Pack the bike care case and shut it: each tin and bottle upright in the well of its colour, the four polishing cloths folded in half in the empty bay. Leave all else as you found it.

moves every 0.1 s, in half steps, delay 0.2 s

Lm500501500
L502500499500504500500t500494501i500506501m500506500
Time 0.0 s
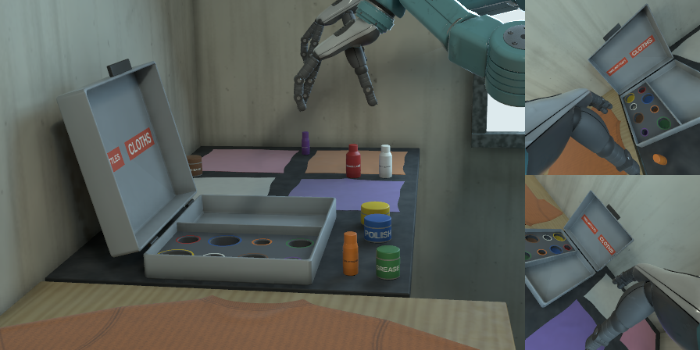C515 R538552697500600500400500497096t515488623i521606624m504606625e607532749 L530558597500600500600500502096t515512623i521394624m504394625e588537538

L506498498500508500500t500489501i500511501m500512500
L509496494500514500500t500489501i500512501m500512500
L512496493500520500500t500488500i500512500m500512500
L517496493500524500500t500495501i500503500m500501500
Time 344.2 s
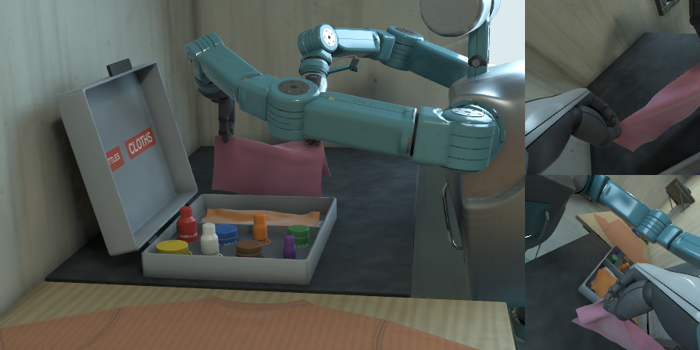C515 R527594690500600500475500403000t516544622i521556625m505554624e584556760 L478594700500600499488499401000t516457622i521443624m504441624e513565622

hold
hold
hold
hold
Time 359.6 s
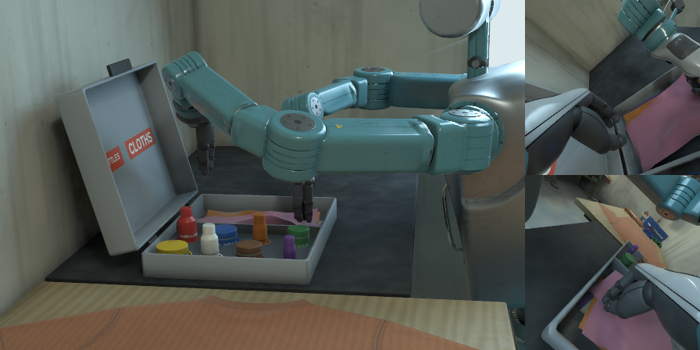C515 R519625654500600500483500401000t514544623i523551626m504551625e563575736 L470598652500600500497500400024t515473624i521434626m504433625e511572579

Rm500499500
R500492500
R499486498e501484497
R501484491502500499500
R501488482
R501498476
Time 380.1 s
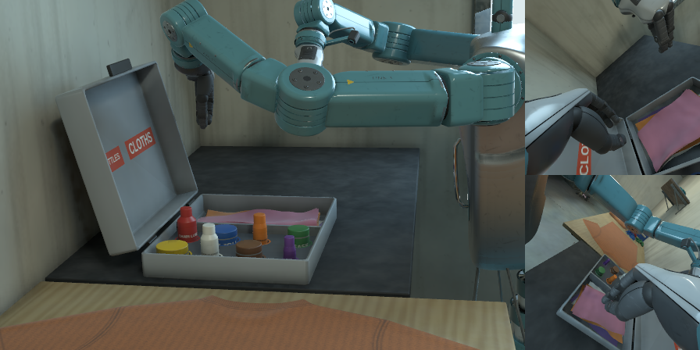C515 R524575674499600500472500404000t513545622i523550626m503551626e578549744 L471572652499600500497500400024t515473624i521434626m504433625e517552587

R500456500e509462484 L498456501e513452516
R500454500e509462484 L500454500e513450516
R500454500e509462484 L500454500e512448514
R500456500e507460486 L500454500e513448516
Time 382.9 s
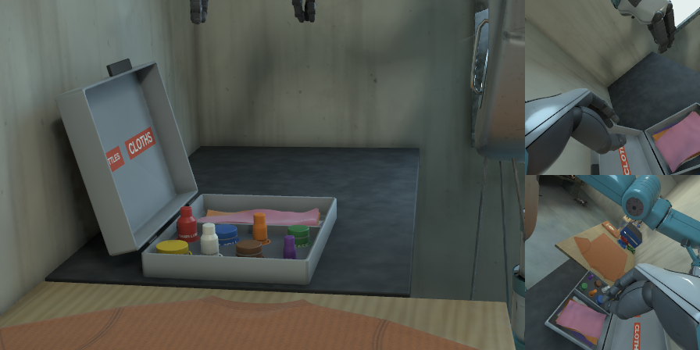C515 R523528674499600500471500404000t513545623i524551626m503551626e585509727 L470525652499600500497500400026t515473624i521433626m504433625e532492607

R504506520496506501500t500458500i500534500m500534500 L494506490505482502500t500518500i500483500m500483500
R504506526496508501500t501471498m502521498 L492504490507476501500t500518500i500482500m500482500
R506508532494510502500t501487498i498515497m502513497 L492506490510472503500t500518500i500482499m500482500
R506510536493512503500t501496499i498508498 L491508488510470503500
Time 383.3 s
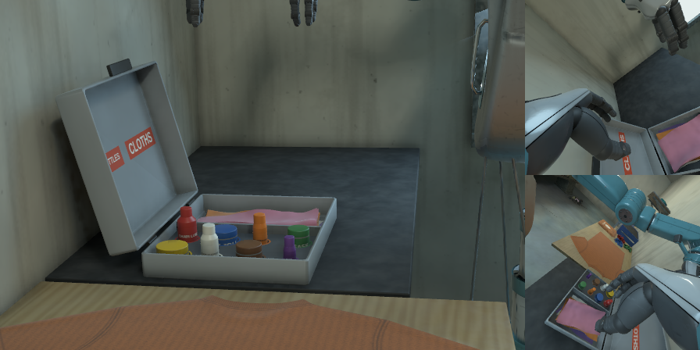C515 R524529679498600497467497406069t513503625i524586627m502587627e587512732 L469526650498600504511504401065t515493624i521413626m504413625e529504597

R506510536493512503500t501499500m501505499 L488508487510468503500
R506510536494512502500 L489508489510468503500
R506510536494512502500i499501500 L489506489510468504500
R506510536493512503500t501501501i499500500 L489506489510468504500
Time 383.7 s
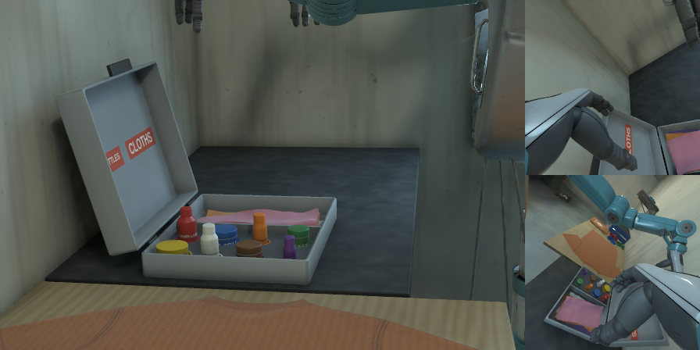C515 R525531686496600493459492409081t514499624i522594626m504595625e592517739 L467527648494599510534511406090t515506624i521401625m504401625e529514587

R506510536493512503500 L490508491510468503500
R506510536494512502500 L488510492510468503500
R506512536494512502500 L488510492510468503500
R505512535493514503500 L486510491510470504500
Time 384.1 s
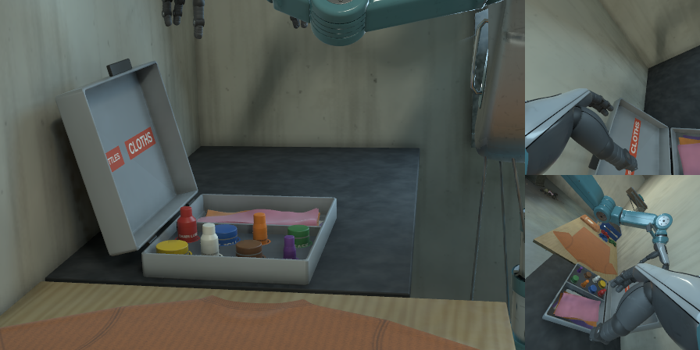C515 R526533694493599488451486414080t515499625i521594626m504595625e597522745 L464529646488598515554519418090t515506624i521401625m504401625e531520581

R506514536493514503500 L482510492509468505500
R507514538493514505500 L475514493507468506500
R507516538492516507500 L473518496505468507500
R505518539492516507500 L469518497503468507500
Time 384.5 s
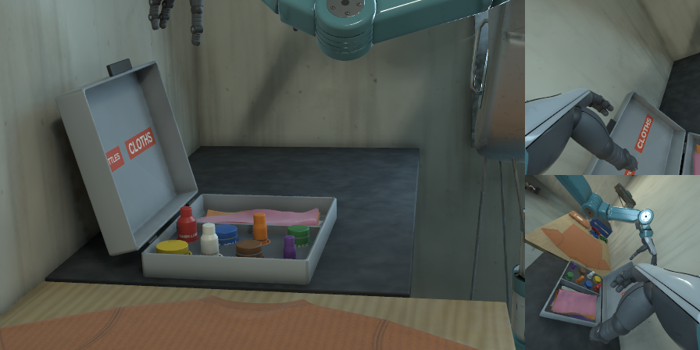C515 R527536702488598484443480421080t515500625i521594626m504595625e604527751 L460531645481597517571526435090t515506624i521401625m504401625e532525578

R505518539492516507500 L467518498502468506500
R504520537492518507500 L465518499503468507500
R504520537492518507500 L465520499503466507500
R506520536492516507500 L468520500503466507500
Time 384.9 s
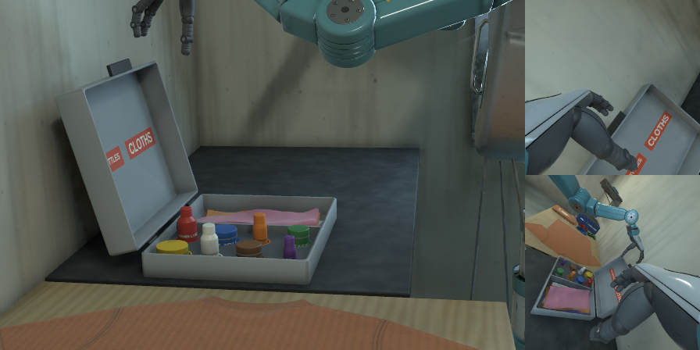C515 R528540710480596480434472430080t515500625i521594626m504595625e612532756 L452535644472595514583531454090t515506624i521401625m504401625e533528580

R506518536490516508500e542516518 L468520500503468507500
R505518535492516507500 L464524501502472506500t500498501i500503501m500501500
R505518535494516507500 L458530504501480504500t500492501i500506501m500503500
R506520532494514507500 L455532505501488504500t500498500i500503500m500501500
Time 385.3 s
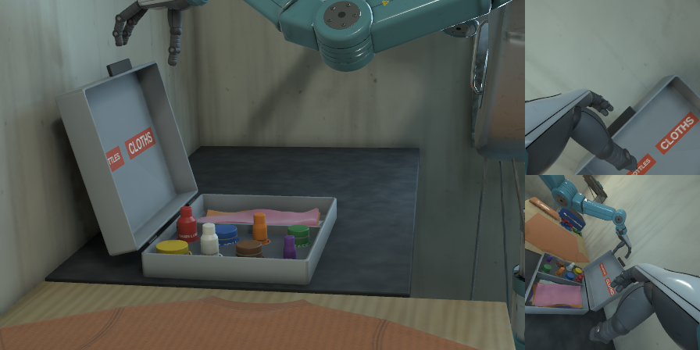C515 R529544717472593477428464441080t515500625i521594626m504595625e621536759 L445540644465593509590536476090t515505625i521401625m504401625e533529587

R506520530496514506500 L455534507t500493501i500505501m500502500
R506518526496512506500 L462532507t500503499i500497500m501500500
R506514521498510505500 L468530506
R506512515497506503500 L474522506
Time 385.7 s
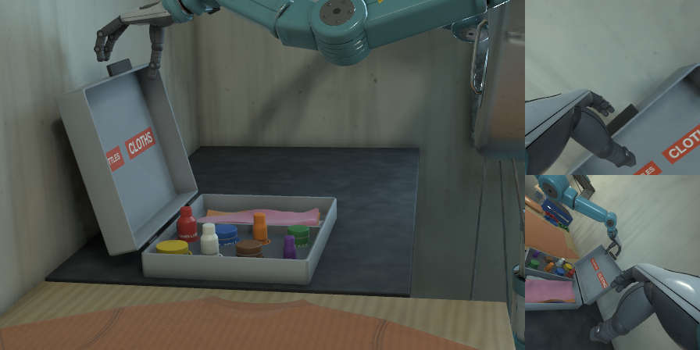C515 R530548724466591477424459450080t515500625i521594626m504595625e629540761 L435547645464593508591537481081t515500625i521406626m504403625e532527594

R503508512499504503500 L483516505
R500504506499504503500 L488510503
R501500502
hold
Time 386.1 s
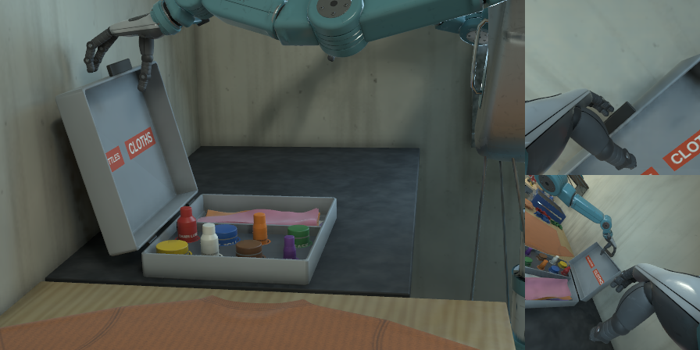C515 R530550727463590477423456453080t515500625i521594626m504595625e632541761 L431551646463593508591537481086t515503624i521403626m505403625e532525599

hold
hold
L500510500t500498500m500501500
L500518500t500494501i500502500m500502500
L500524500500500496500t500499500i500501500m499500500
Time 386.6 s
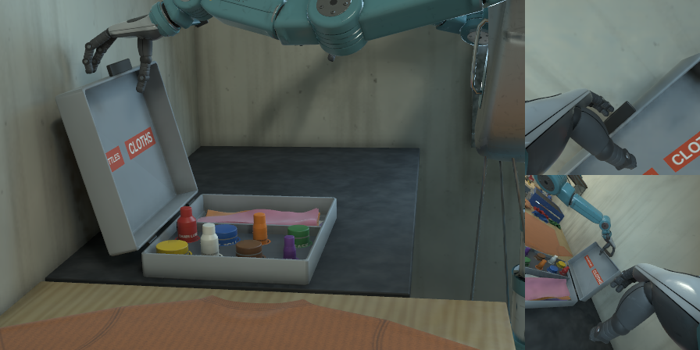C515 R531550727462590477423456453080t515500625i521594626m504595625e632541761 L431551646463593508591537481086t515503624i521403626m505403625e532525600

L500524500500498494500t500495500i500502500m500502500
L500522500t500501499i500500499
L500520500499500498500t500499500i500501500
L500516500t500502500i500502500m500501500
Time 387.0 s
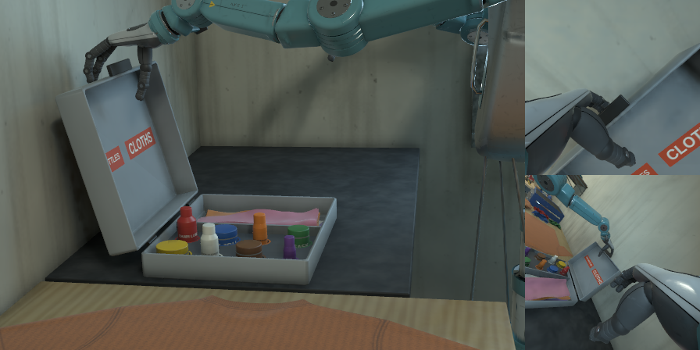C515 R531550727462590477423456453080t515500625i521594626m504595625e632541761 L431556646466594507592535481080t515499625i521404626m504404625e532525601

L500510500
Li500504500
hold
Li501505501
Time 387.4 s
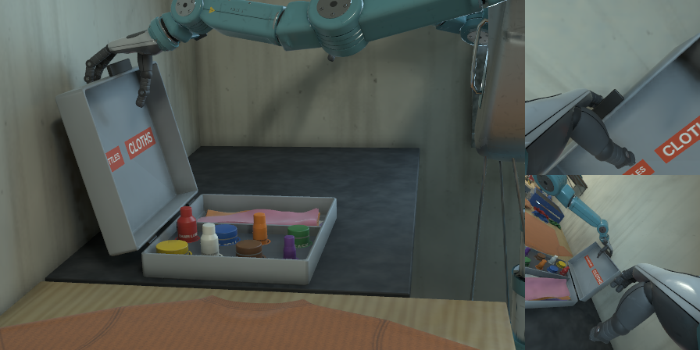C515 R531550727462590477423456453080t515500625i521594626m504595625e632541761 L431558646466594507592535481081t515500625i521403625m504405625e533526602

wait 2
L506502498499500498500i500505501
L510502498t500499500i500504501
L512502497t501500500
L514500497i500503501
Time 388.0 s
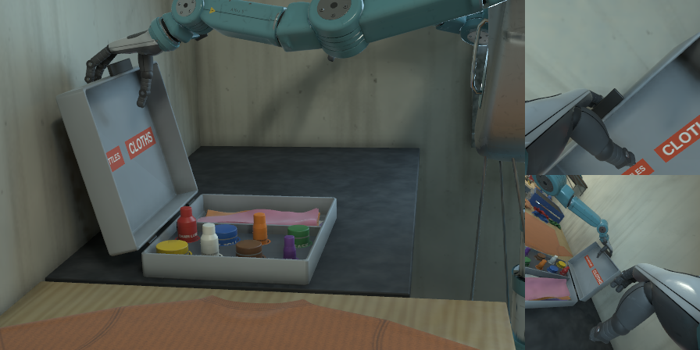C515 R531550727462590477423456453080t515500625i521594626m504595625e632541761 L432558646466594507592534481081t515500624i521403625m504405625e533527601

L514500497497500497500t500496500i500506501m500502500
L514498497t500491501i499509501m500503500
L516496496t500487501i499513501m500505500e500506478
L517496495t500492500i500510501m500503500
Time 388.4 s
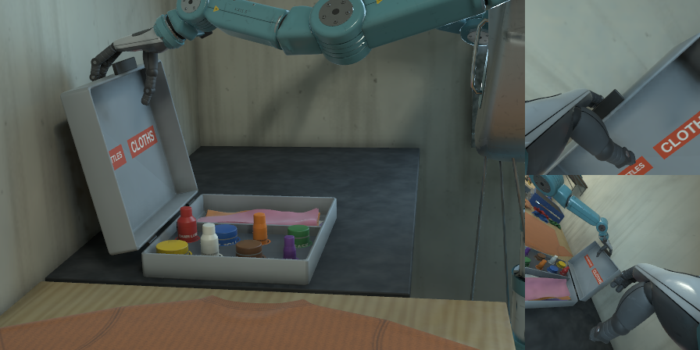C515 R531550727462590477423456453080t515500625i521594626m504595625e632541761 L434557645467594506592534481077t515497625i521403625m504407625e533529598

L519498494500500496500t500506499i500503500m500499500
L522498496t500509499i501502500m500499500
L522496496499500496500
L521496494499500496500t500502500i500504501
